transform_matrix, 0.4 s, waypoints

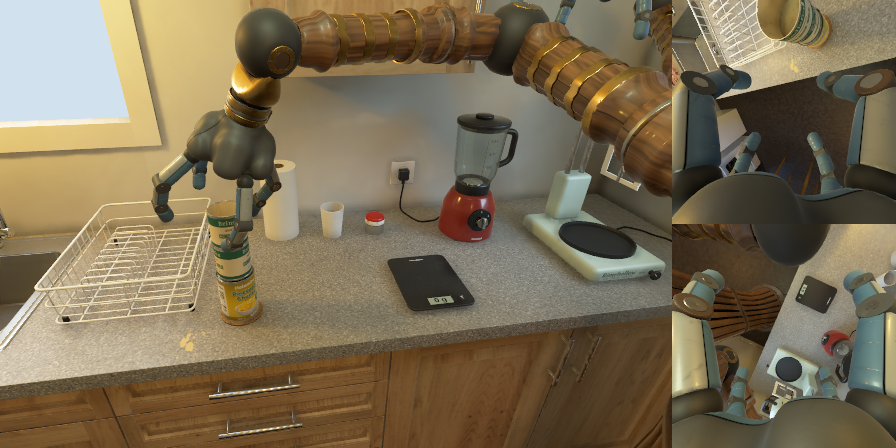R 343 -208 627, 3 38 -92, 40 -85 -34, 195, tips 0 -110 179, 109 0 179, 0 109 179, -109 0 179. L 729 344 350, 44 12 -89, -27 -93 -26, 124, tips 0 72 179, 72 0 179, 0 -72 179, -72 0 179. Camera 229 686 639, 51 -71 -48, -81 -59 0
right matrix: 0.916 0.399 0.029 0.343 0.359 -0.852 0.382 -0.208 0.177 -0.340 -0.924 0.627; gripper: 0.195; thumb: 0.000 -0.110 0.179; index: 0.109 0.000 0.179; middle: 0.000 0.109 0.179; ring: -0.109 0.000 0.179
left matrix: 0.857 -0.269 0.441 0.729 -0.352 -0.928 0.119 0.344 0.377 -0.257 -0.890 0.350; gripper: 0.124; thumb: 0.000 0.072 0.179; index: 0.072 0.000 0.179; middle: 0.000 -0.072 0.179; ring: -0.072 0.000 0.179

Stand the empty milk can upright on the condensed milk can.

left matrix: 0.862 -0.262 0.435 0.712 -0.348 -0.928 0.130 0.361 0.369 -0.264 -0.891 0.349; middle: -0.001 -0.072 0.179; ring: -0.073 0.000 0.179
